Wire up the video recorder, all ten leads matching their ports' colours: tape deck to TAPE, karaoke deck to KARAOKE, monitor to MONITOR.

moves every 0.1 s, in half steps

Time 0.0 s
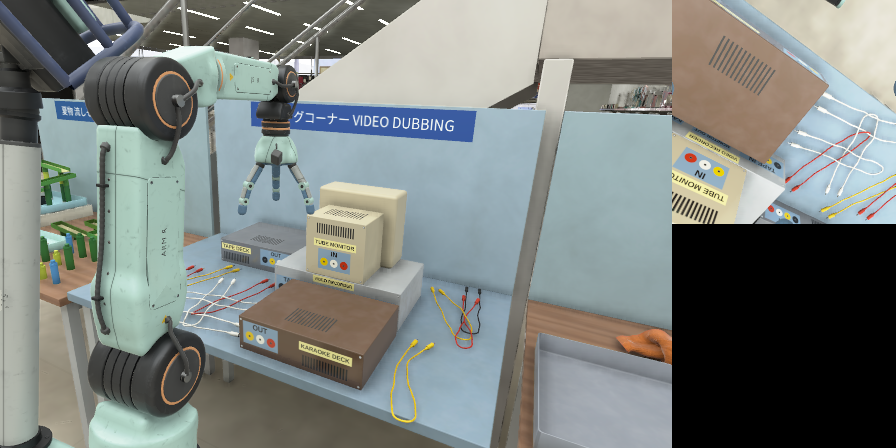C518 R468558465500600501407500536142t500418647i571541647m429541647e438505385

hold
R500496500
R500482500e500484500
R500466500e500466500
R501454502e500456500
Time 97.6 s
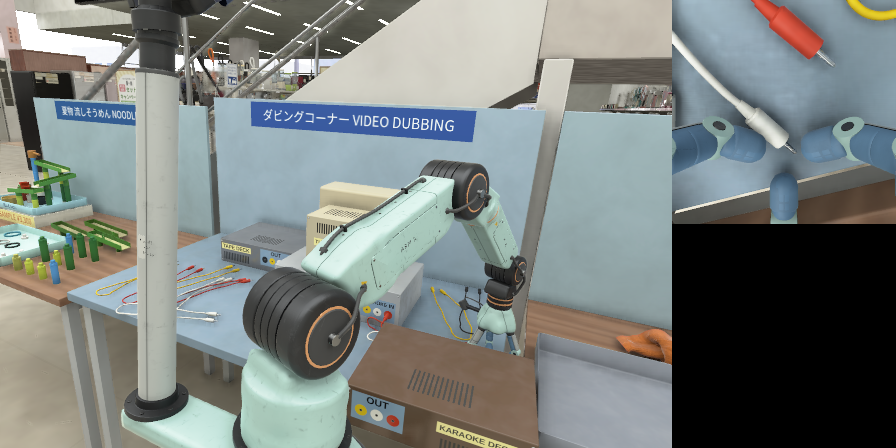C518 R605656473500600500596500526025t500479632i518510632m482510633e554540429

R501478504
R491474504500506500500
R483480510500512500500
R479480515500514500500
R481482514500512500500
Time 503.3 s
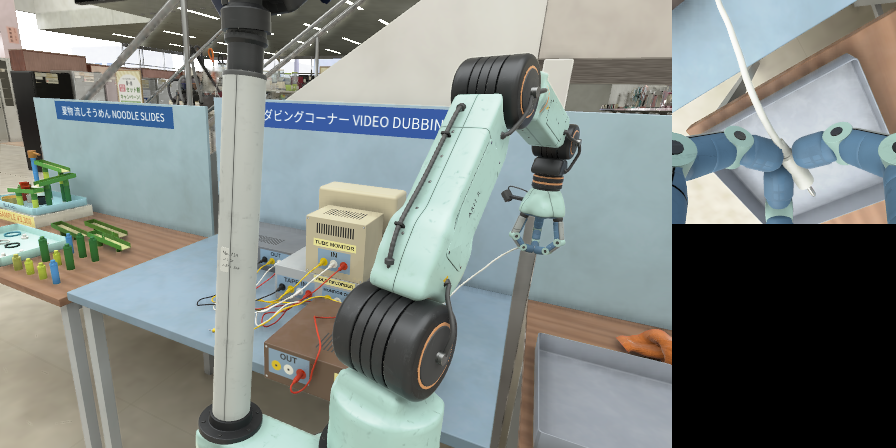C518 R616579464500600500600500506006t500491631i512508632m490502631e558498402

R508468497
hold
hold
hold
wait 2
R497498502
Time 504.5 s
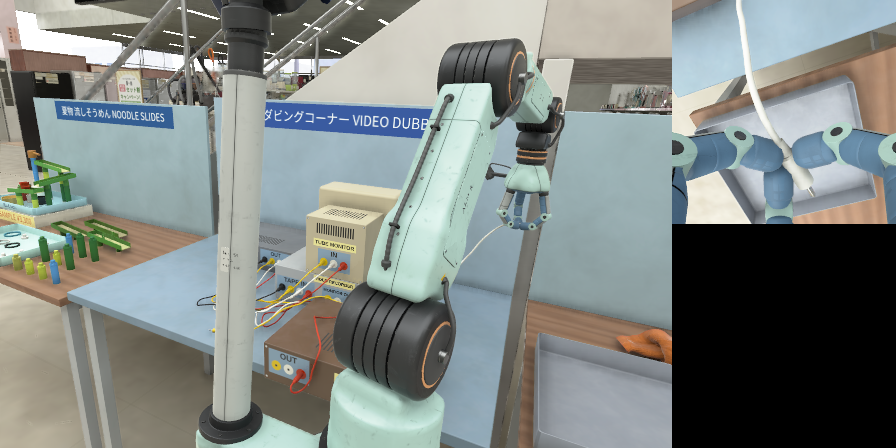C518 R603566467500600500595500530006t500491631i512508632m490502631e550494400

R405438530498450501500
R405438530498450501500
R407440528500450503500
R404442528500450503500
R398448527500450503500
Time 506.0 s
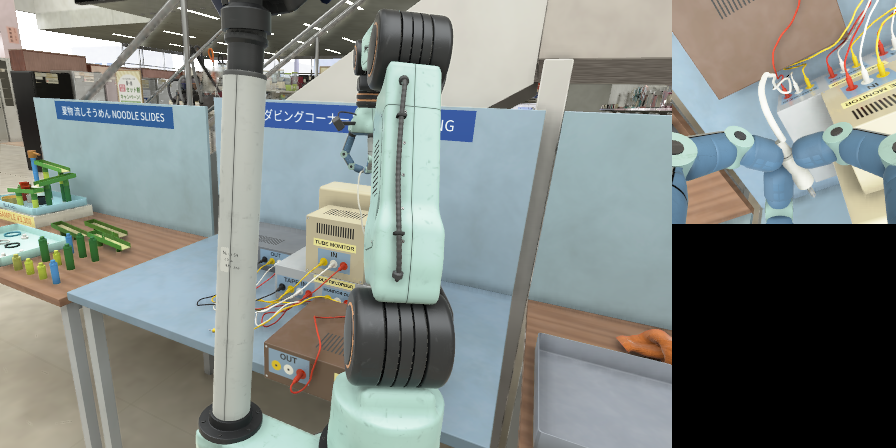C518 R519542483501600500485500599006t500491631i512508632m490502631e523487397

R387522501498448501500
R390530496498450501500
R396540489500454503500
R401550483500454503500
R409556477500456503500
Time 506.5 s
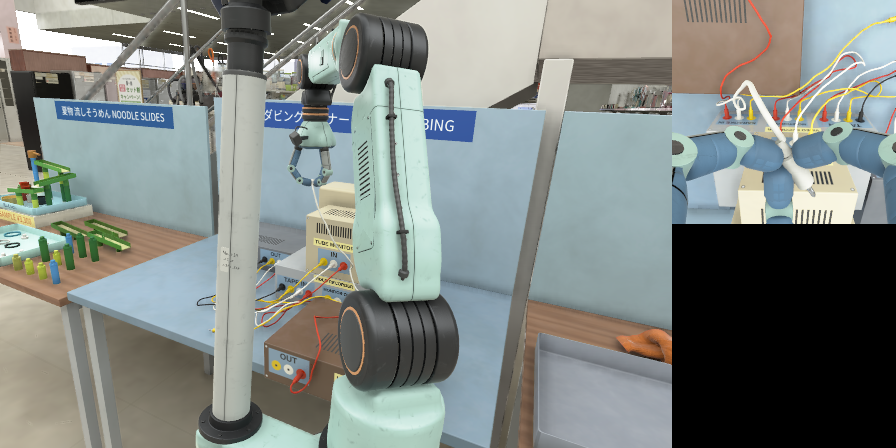C518 R486552481501600499438501579006t500491631i512508632m490502631e514489400

R411562473500458503500
R413564472501458502500
R416564473501458502500
R418564473498458501500
R421564473498460501500
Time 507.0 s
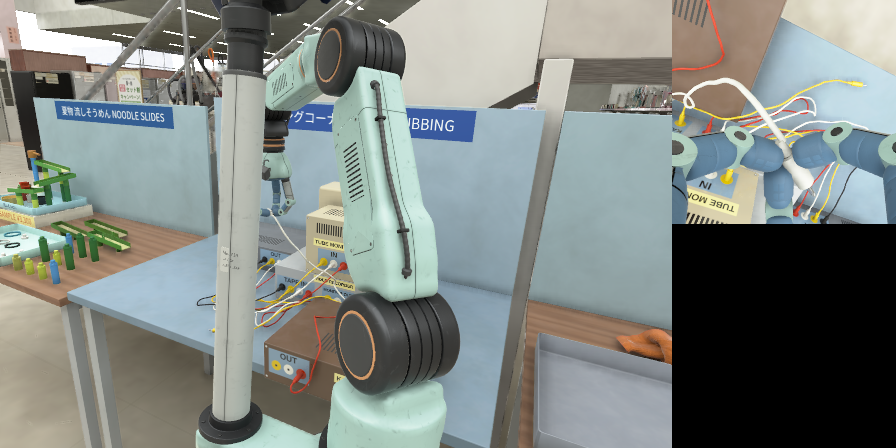C518 R463569473501600499412501548006t500491631i512508632m490502631e506490401

R421564473500460503500
R421562473500460503500
R424560474500462500500
R427558474500462500500
R440546479500470503500
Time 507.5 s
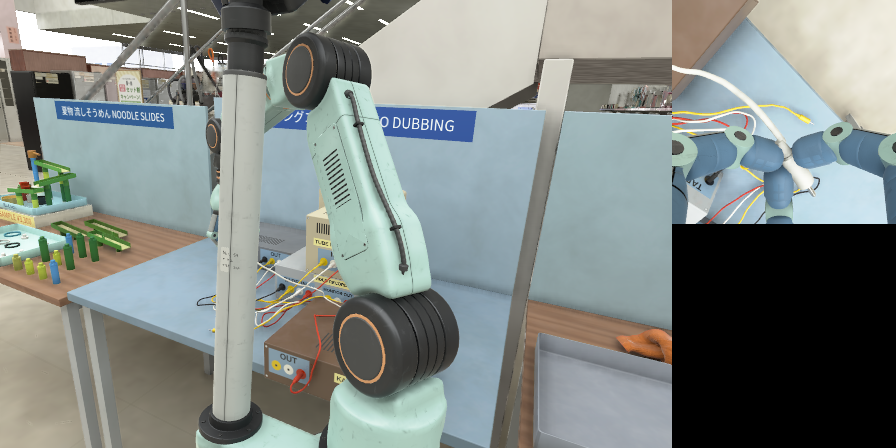C518 R444585467501600499401501517006t500491631i512508632m490502631e495495405

R458532486500480503500
R480518493500488500500
R493506498
hold
hold
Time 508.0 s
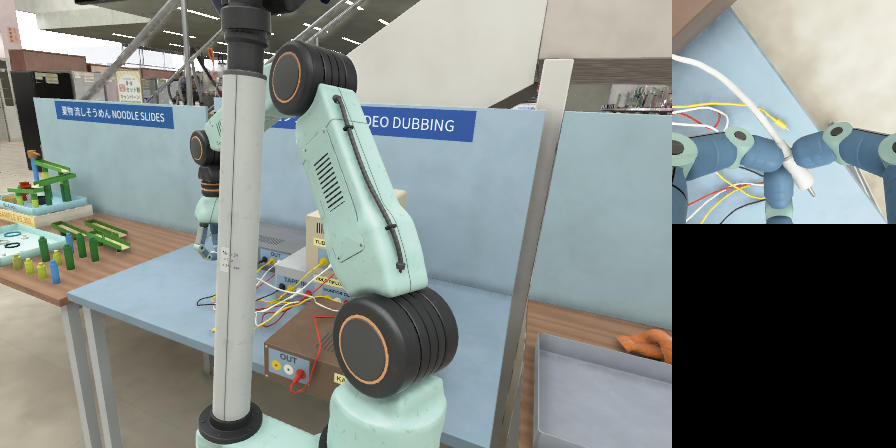C518 R436591464501600499400501502006t500491631i512508632m490502631e491497407

hold
hold
hold
hold
R482496496500490500500
R461492491500478500500
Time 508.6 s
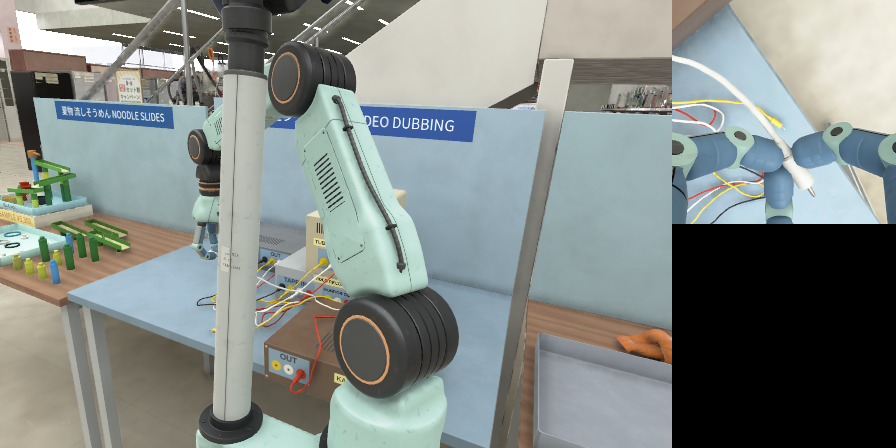C518 R433590464501600499400501497006t500491631i512508632m490502631e490498406

R452490488500472500500
R456492487500474500500
R474494494501484502500
hold
hold
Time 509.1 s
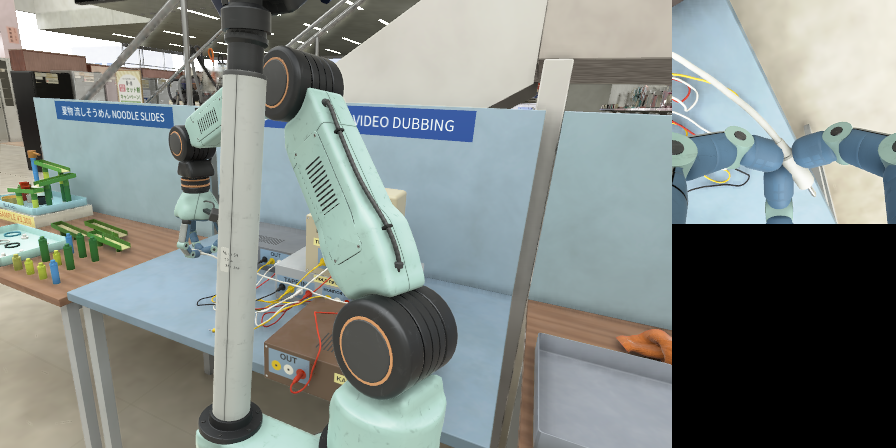C518 R426588462500600500402500482006t500491631i512507632m491502631e486499406

hold
R522498493
R548496487500502500500
R577494483500512500500
R593494479499526498500
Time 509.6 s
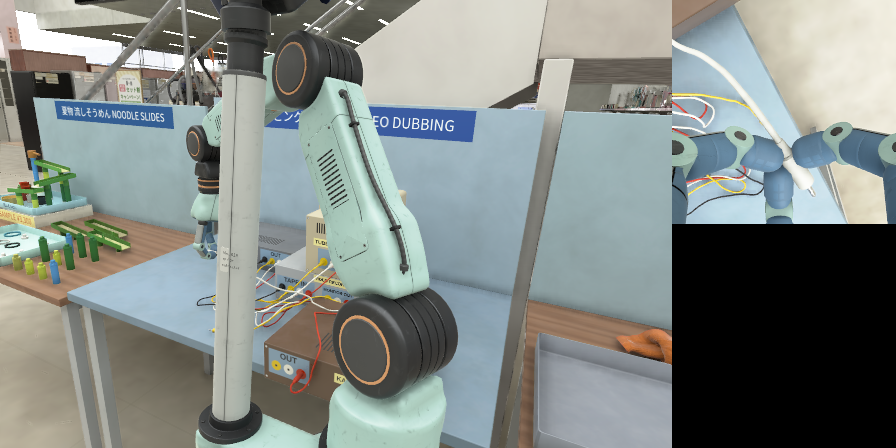C518 R438588459500600500401500488006t500491631i512508632m491502631e493495403

R598492478499542498500
R596492479500554500500
R595494478500558500500
R595494478499558498500
R593494479499560498500
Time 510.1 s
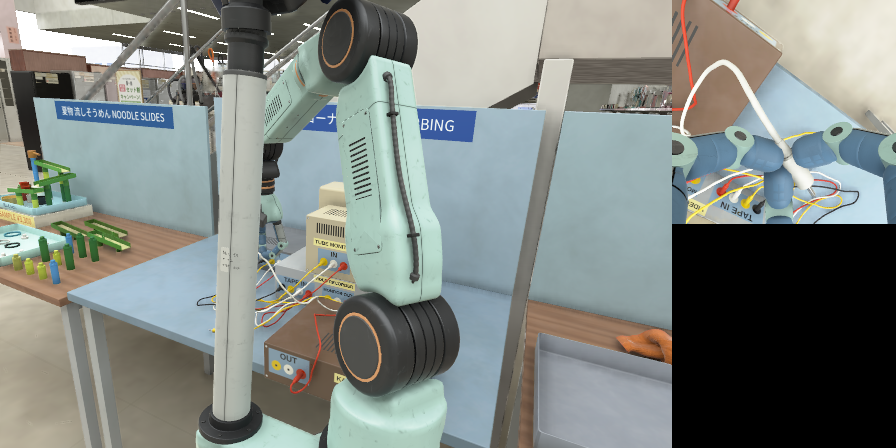C518 R464586453499600500408499538006t500491631i512508632m491502631e509486392

R595496478499560498500
R593504472500560497500
R582516467500558497500
R561540458499560498500
R533562451499560498500
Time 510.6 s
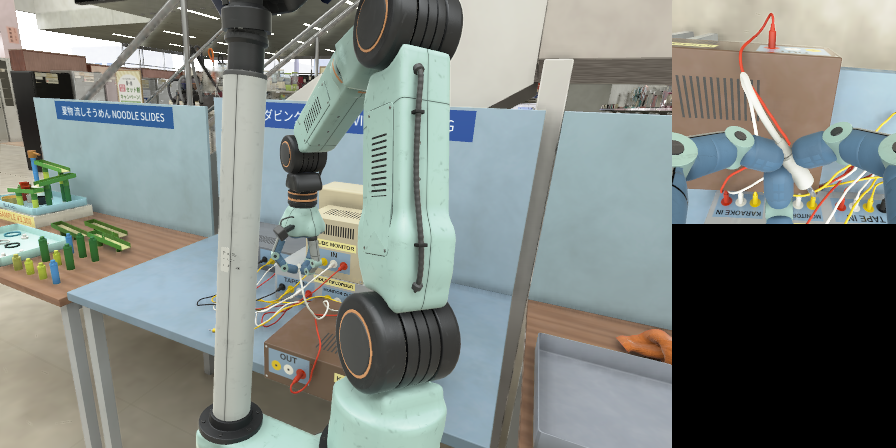C518 R485592444499600500443500582006t500491631i512508632m491502631e520482382

R505574449499560498500
R483578453500560497500
R470580455499560498500
R467580458502560499500
R468580464507558490500
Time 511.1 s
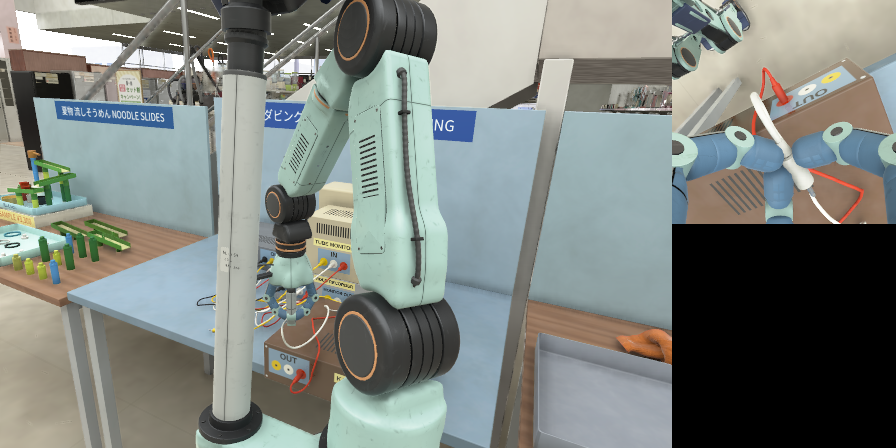C518 R480614432502600501495500600006t500491631i512508632m491502631e514484388

R469578468512552479500
R470576475518540467500
R470576482521528457500
R472570493521514457500
R479560498518504464500
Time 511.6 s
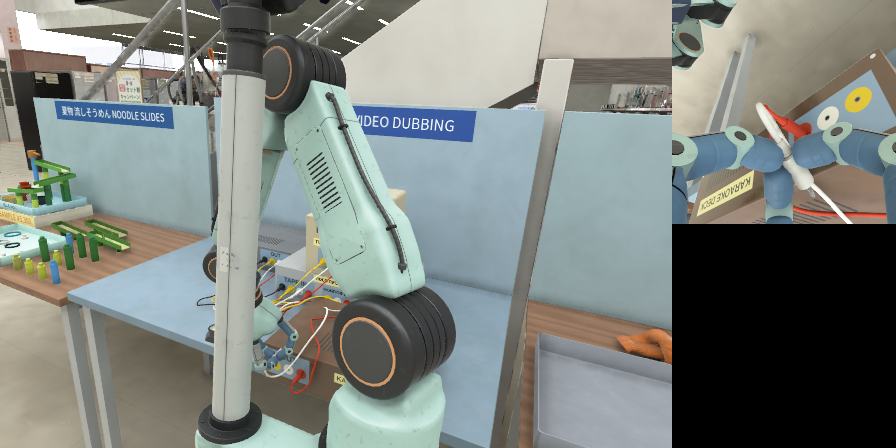C518 R473632428533594511518482597006t500491631i512508632m491502631e487496402

R486552501515500469500
R488544501511500475500
R491534501507500480500
R493524500507500485500
R496512501
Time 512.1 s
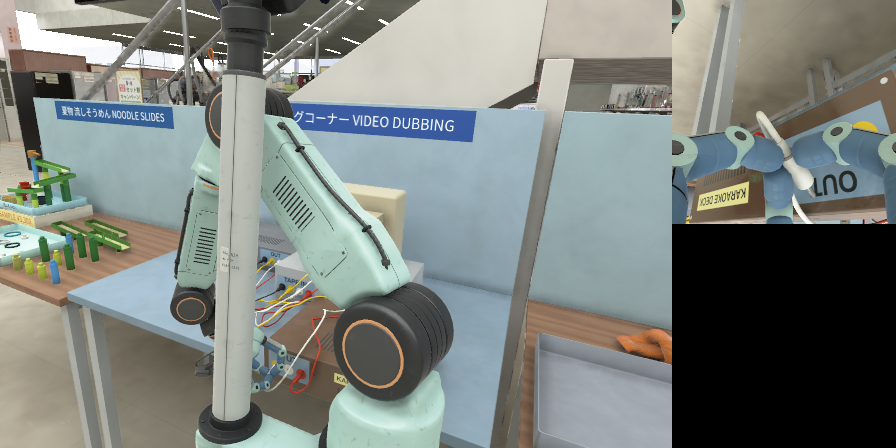C518 R471643428554582520513469594006t500491631i512508632m491502631e468511406

hold
hold
R505512504500500500500
R509524506502500499500
R510528507
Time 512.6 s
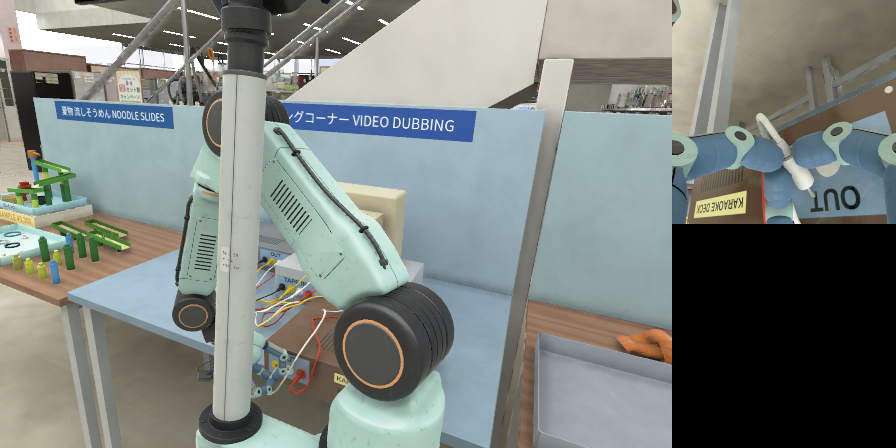C518 R472646429554581521512467594006t500491631i512508632m491502631e466514408

R510528510
R510528510503498500500
R510526507
R508516504
R502506503
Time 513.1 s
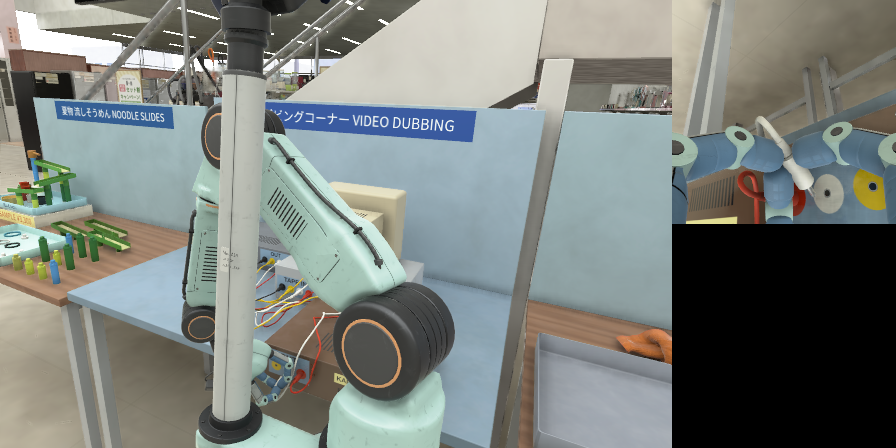C518 R474652431554581523512466593006t500491631i512508632m491502631e464519411

hold
hold
R500502507
R501502514499500498500
R509502519
R515502517
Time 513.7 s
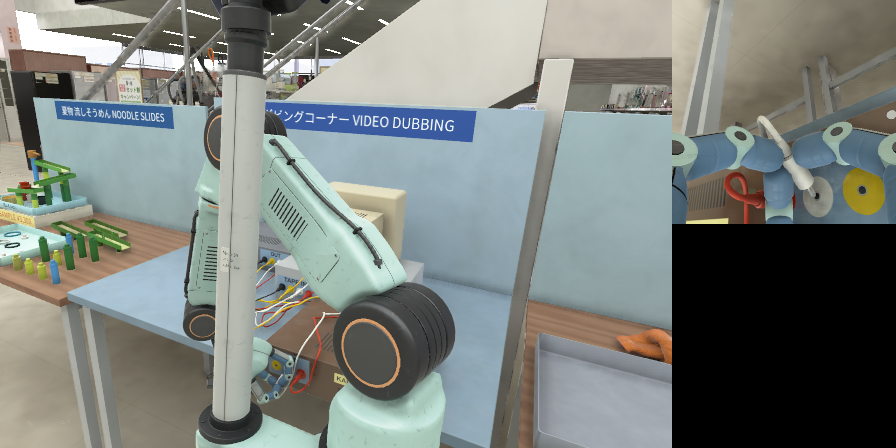C518 R475653434555581522511467594006t500491631i512508632m491502631e465520413

R511500509
hold
hold
B499500500
B491501500
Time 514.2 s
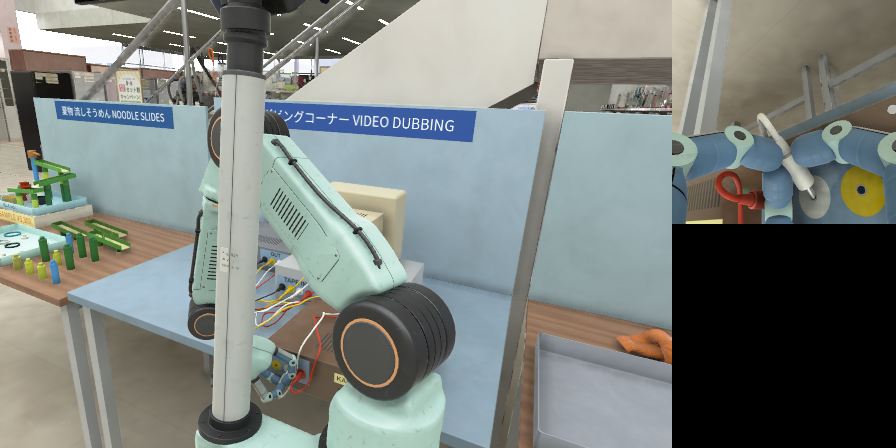C518 R476653435555581522511466594006t500491632i512507632m491501630e466520414

B479502500
B471502500
B474502500
B487501500
hold
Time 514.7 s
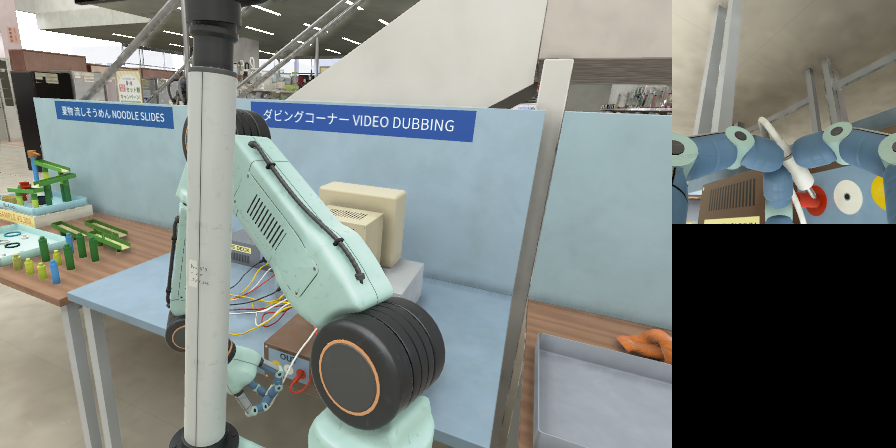C518 R470652425555580523511466593005t500491631i512508632m491501631e460520404

hold
hold
hold
hold
hold
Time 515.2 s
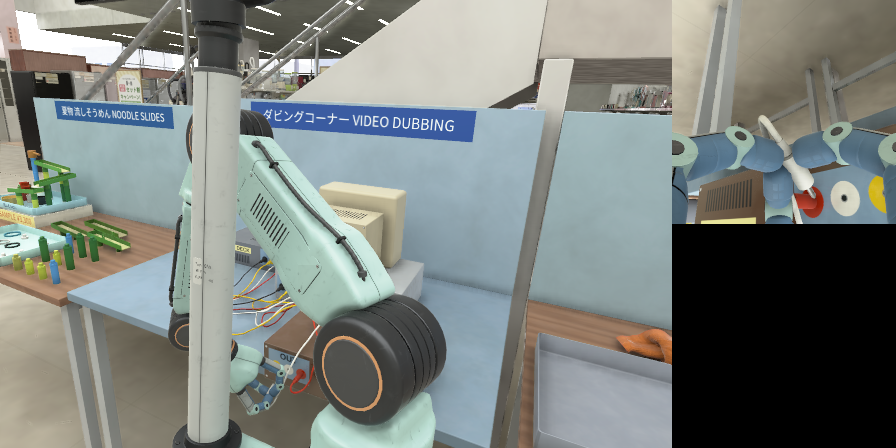C518 R471653426555581522511466594005t500491631i512508632m491501631e460520405

R502500503
R505500511
R511498519500502503500
R515498524500504503500
R513498525
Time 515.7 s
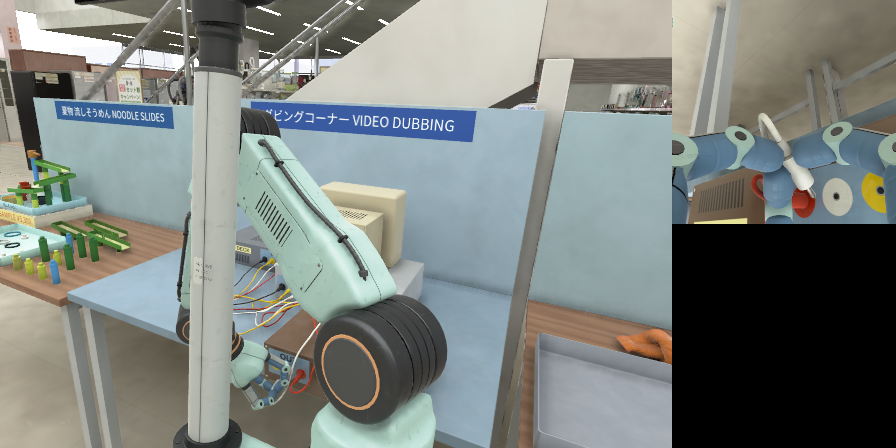C518 R473652430554581521513467593005t500491631i512508632m491501631e463519407

R506498515
hold
hold
R499502508
R499504516502498499500
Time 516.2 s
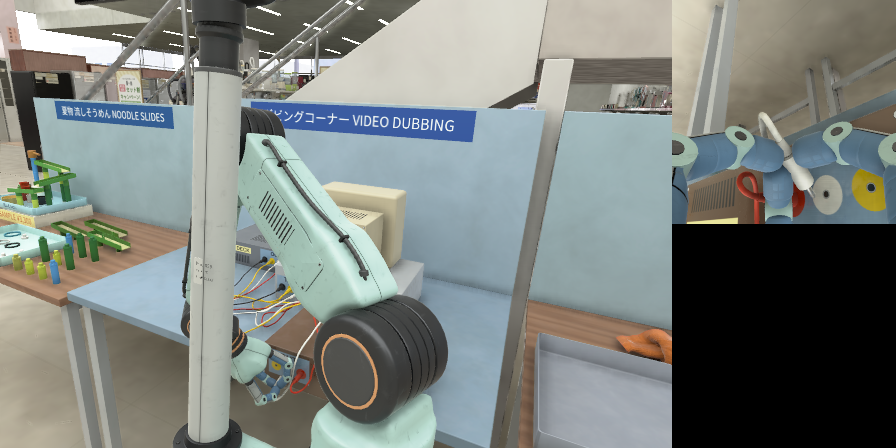C518 R474652432554581521513467593005t500491631i512508632m491501631e464519409

R507504517
R515502514
R513500508
R505500504
hold
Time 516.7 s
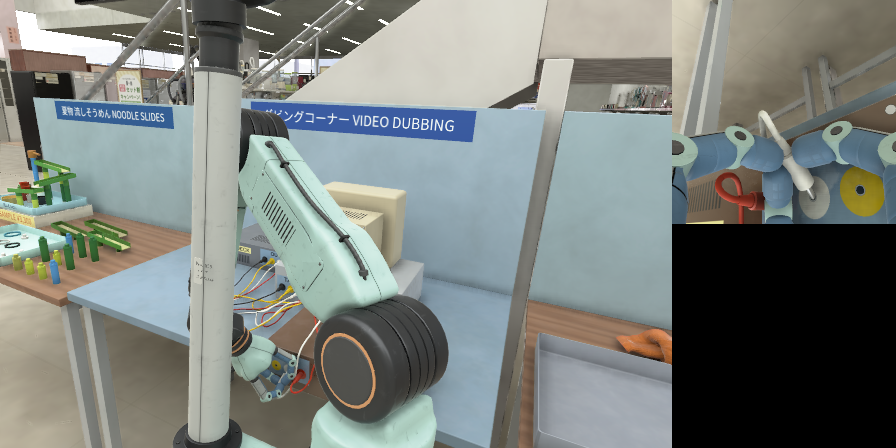C518 R476653435555581522512466593005t500491631i512507632m491501630e466520410

hold
R501498502506492498500
R501494502511484495500
R503490498516476491500
R504486495519468489500
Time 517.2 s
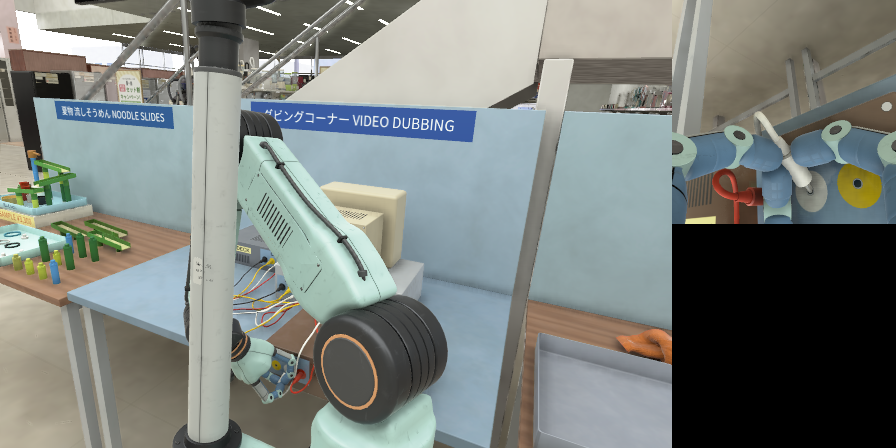C518 R476652435555578531504461592006t500490632i512506632m491500631e463520408

R504482495521464487500
R503482498522464486500
R506482501522464486500
R507482502521466487500
R505488504514478492500
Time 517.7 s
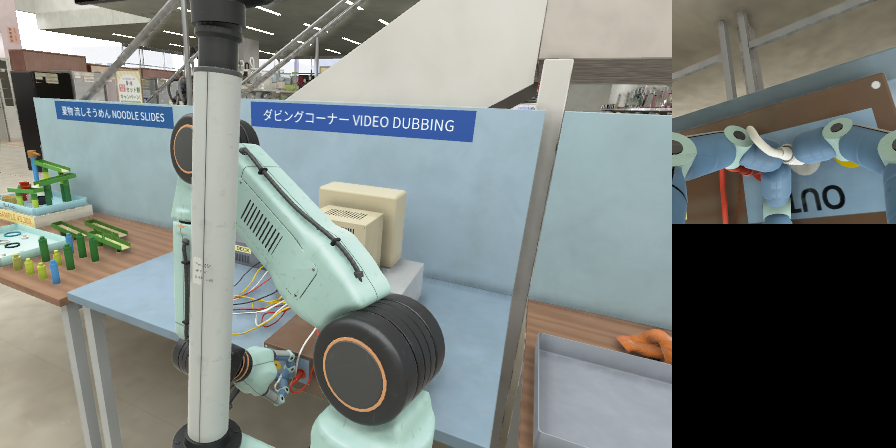C518 R477647435547561564468445577006t500490631i514507634m492499630e455523402

hold
hold
hold
R502500503t500511493i481490485m514497490
R504502505i480489484m515497489
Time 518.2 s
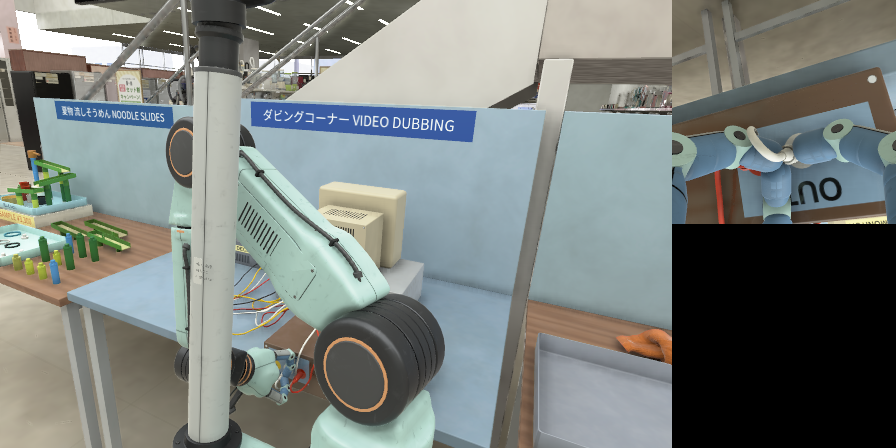C518 R477647435545559567464444574006t500491631i514507634m492499630e454524402

R504500509t500512492m515497488
R508500514
R509500516
R509500516
R508500514
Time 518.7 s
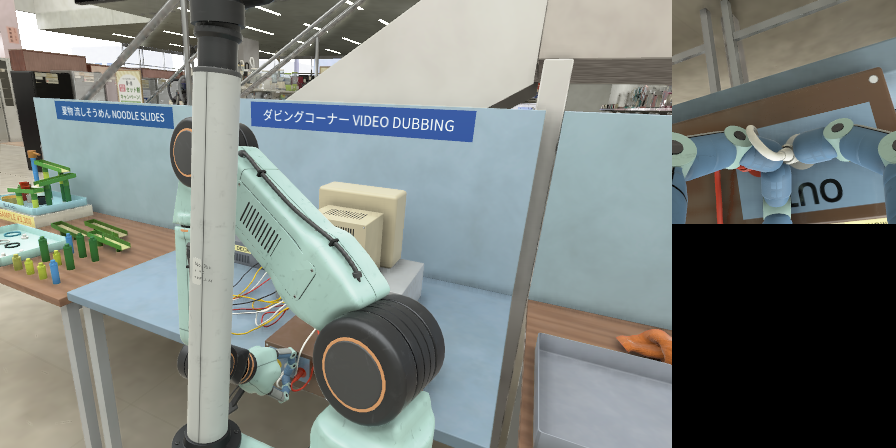C518 R477647437545559567464444574006t500491631i514507634m492499630e455524404

hold
hold
hold
hold
hold
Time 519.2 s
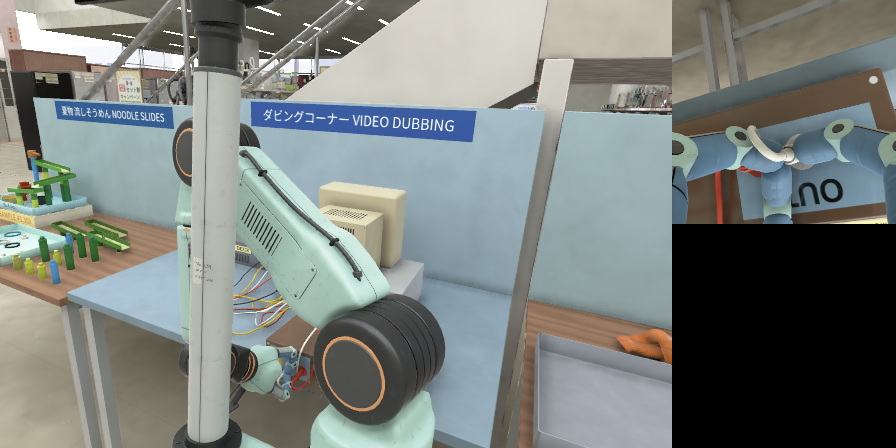C518 R478647438545559567464443574006t500491631i514507634m492500630e455524404

hold
R505500506
R503498510
hold
hold
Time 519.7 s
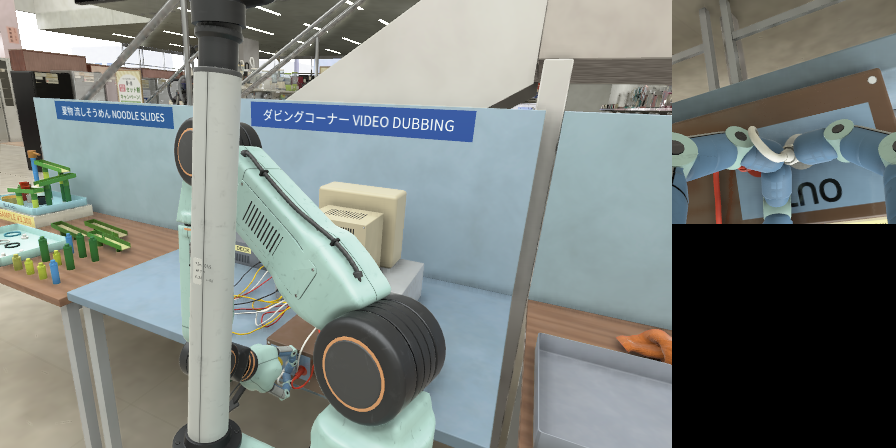C518 R478647438545559567464443574005t500491631i514508634m492499630e456524405

R504500505
hold
hold
R505498506
R505498514500502497500
R507498517
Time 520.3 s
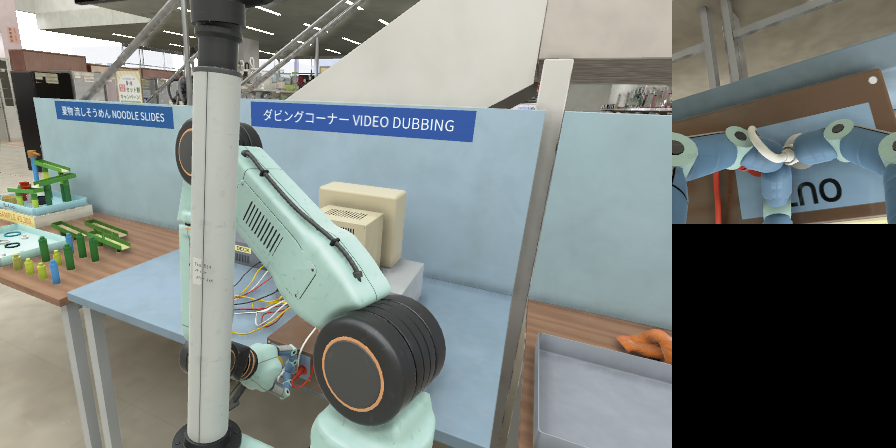C518 R478647439546559566464444575005t500491631i514507634m492499630e456524405

R509498513
hold
R506502508
R504500505
R504498505
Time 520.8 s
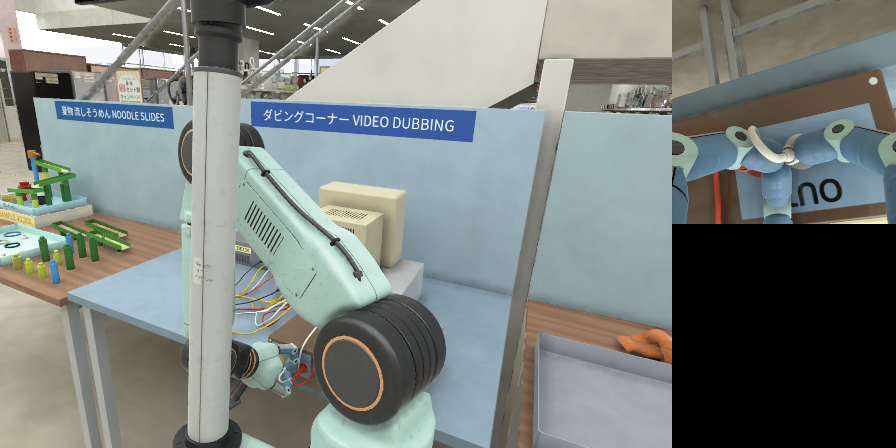C518 R478647441546559566464444575005t500491631i514508634m492500630e457524406

R501498502
R499498496i479488483m515495488
R497498490t500509494i482489486m512496491
R498498487t500500498i491494492m503502497
R496498488t500490502i502500497m493507501
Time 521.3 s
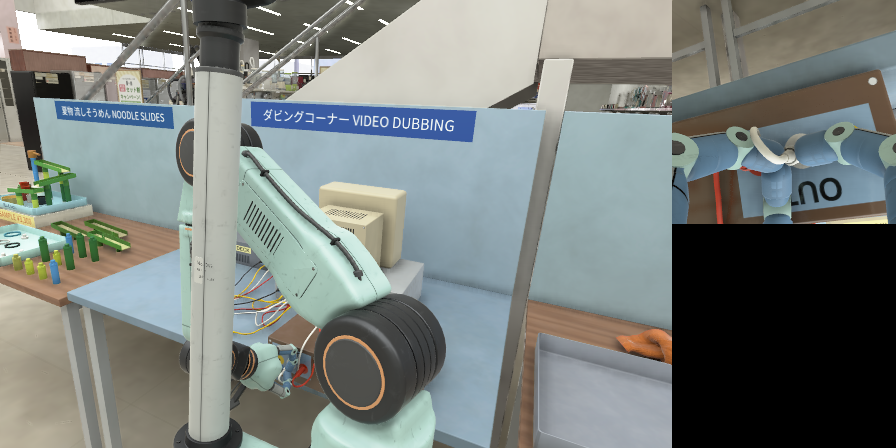C518 R478647439546559566464444575006t500491631i513509634m491500630e456524405

R495498486t500487502i505501498m490509502
R495496486t500488502i506502499m489510503
R497490490t500495500m494506502
R503478490498506507500i502501501m499503501
R506462488492516516500t500501500
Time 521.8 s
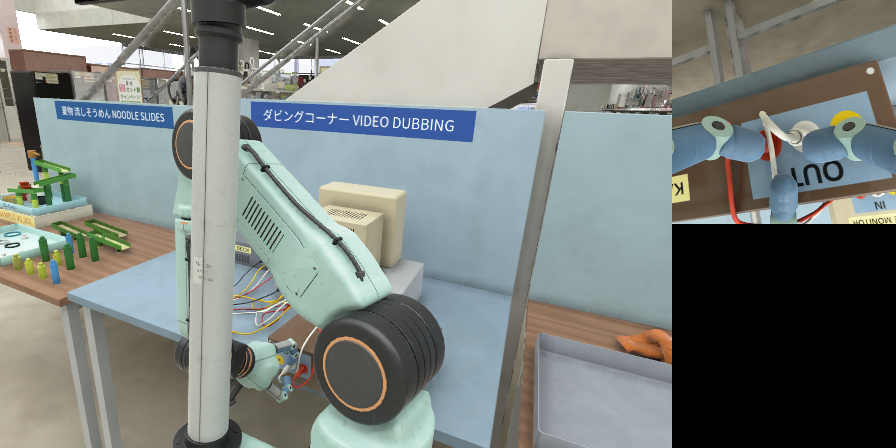C518 R477644436546560565466444575026t500479633i518511632m481510633e456521402

R503452483484528529500t500501500m501500500
R494450482480542540500
R489456485480548544500
R489462488481546546500
R492474493488532534500
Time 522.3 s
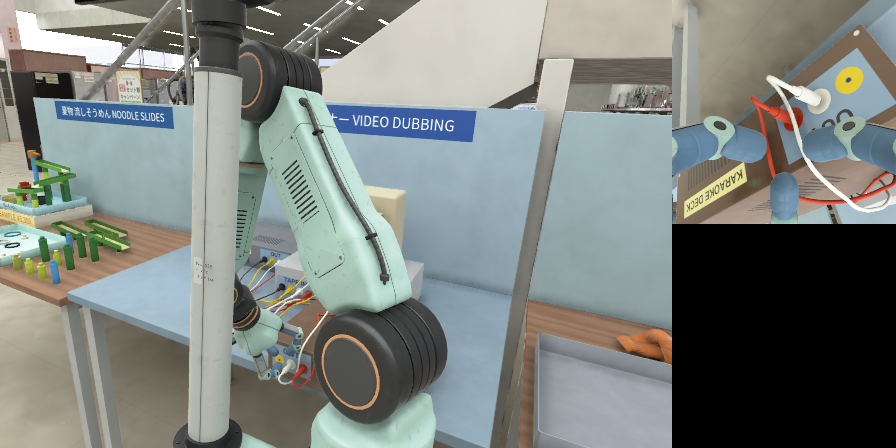C518 R476632431537586536519455587025t500479633i518511633m482511633e479499396

hold
hold
hold
R500502503500500497500
R504516512507492485500
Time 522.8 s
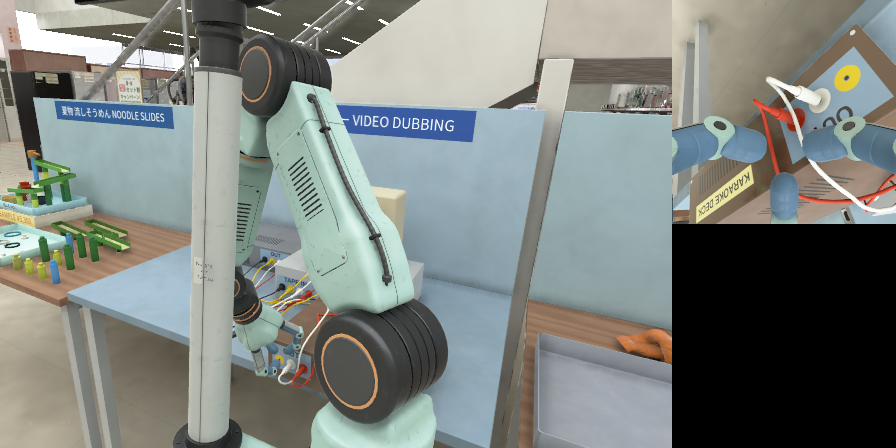C518 R475632431537586535521456587025t500479633i518511633m482511633e482497395

R508532521516482471500
R507546520520470460500
R504554512524462458500
R498554511524466465500
R493548515521476477500i499499500
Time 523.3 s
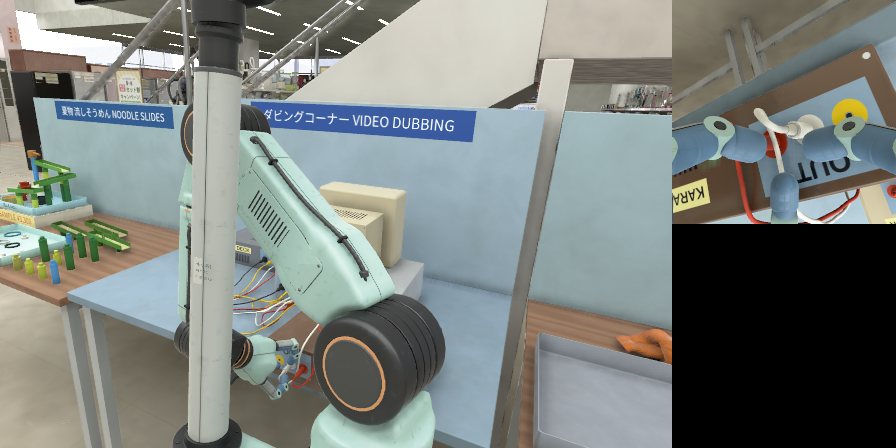C518 R477644437549563561482439577025t500479633i518511633m482511633e460517402

R497534517512488489500t500503498i495497497m505497497
R503520515t500501500i499499500m501499500
R504510509t500504498i494497496m506496496
Rt500499501i501500501m499500501
R500500500t500502499i496498498m504497498
Rt500499502i502501502m498501502
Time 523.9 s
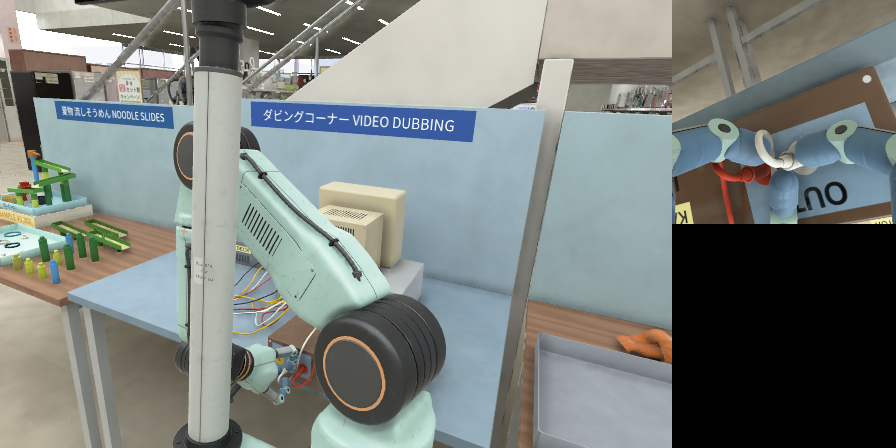C518 R477648439549559564478437575016t500483631i514508631m487507631e455526405

Rt500499501i501501501m499501501
Rt500501500i498499500m502499500
Rt500504501i497498501m503498501
Rt500505501i497498501m503498501
Rt500504501i497498501m499501501
Rt500505500i501501500
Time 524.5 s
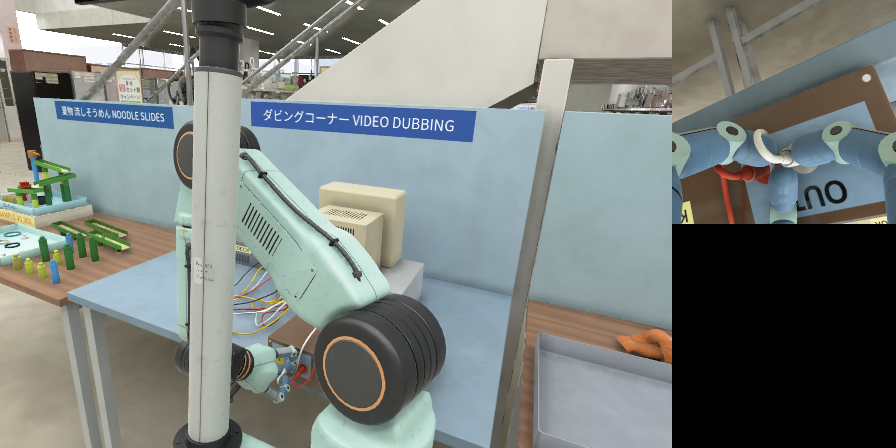C518 R477648439549559564478437575011t500487633i512507633m487507633e455525405

Rt500505500
Rt500500499i499499499m501499499
Rt500503497i493496496m507496496
Rt500506495i488493493m511494493
Rt500507495
Rt500508495i487493492m512494492
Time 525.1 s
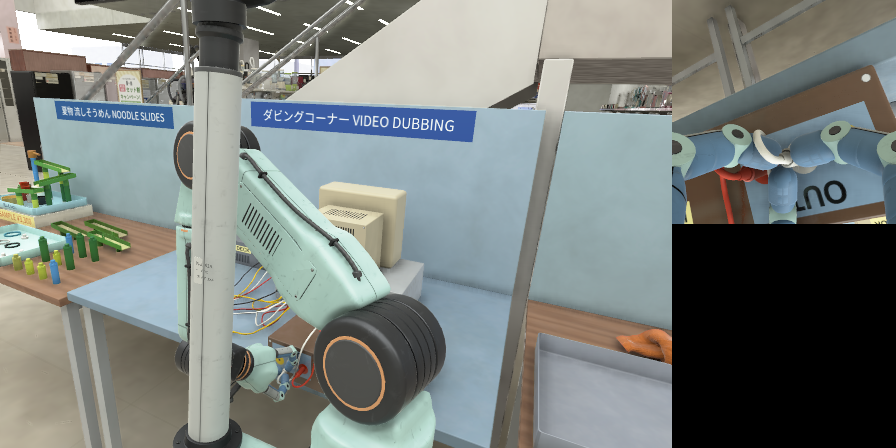C518 R477648439549559564478437574009t500489632i512506632m488506631e455525405

Rt500508494i486493490m513494492
Rt500509493i484492488m514493491
Rt500510492i482491486m515493490
hold
hold
